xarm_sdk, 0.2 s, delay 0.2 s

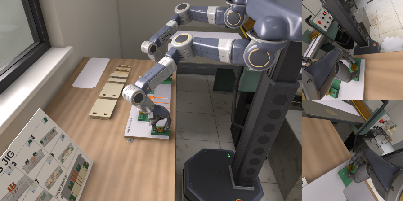R 420 -228 867, 0 -1 -100, -86 -51 0, 27, tips 14 26 124, 24 68 125, 6 67 125, -10 40 66, -21 39 59. L 419 231 867, 0 0 -100, 86 52 0, 27, tips 15 -26 124, 24 -68 126, 7 -68 125, -10 -40 66, -21 -39 60. Base. Camera 397 978 1578, 7 -80 -60, -100 -9 1
right.set_servo_cartesian([419.9, -227.7, 867.2, -180.0, -0.4, -59.5])
right.set_gripper_position(235)
right.move_thumb(14.4, 26.0, 123.8)
right.move_index(23.5, 67.6, 125.2)
right.move_middle(6.1, 67.3, 124.8)
right.move_ring(-9.9, 39.9, 65.8)
right.move_little(-21.1, 39.0, 59.4)
left.set_servo_cartesian([419.5, 230.6, 866.7, -180.0, -0.2, 121.1])
left.set_gripper_position(236)
left.move_thumb(15.0, -26.2, 124.1)
left.move_index(23.8, -67.8, 125.7)
left.move_middle(6.7, -67.9, 125.2)
left.move_ring(-9.9, -40.0, 65.8)
left.move_little(-21.4, -39.3, 59.6)
base.move(0.0, 0.0, 0.0)

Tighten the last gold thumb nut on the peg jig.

right.set_servo_cartesian([419.8, -227.7, 866.8, -180.1, -0.2, -59.8])
right.set_gripper_position(220)
right.move_thumb(14.9, 27.9, 123.9)
right.move_index(23.5, 65.1, 125.2)
right.move_middle(6.1, 64.8, 124.8)
right.move_ring(-9.9, 39.9, 65.7)
right.move_little(-21.2, 39.1, 59.2)
left.set_servo_cartesian([419.1, 231.2, 866.4, -180.0, -0.2, 121.0])
left.set_gripper_position(201)
left.move_thumb(15.0, -28.7, 124.1)
left.move_index(23.7, -63.2, 125.7)
left.move_middle(6.6, -64.4, 125.2)
left.move_ring(-9.9, -39.9, 65.7)
left.move_little(-21.0, -39.2, 58.8)
base.move(-0.1, 0.0, 0.0)
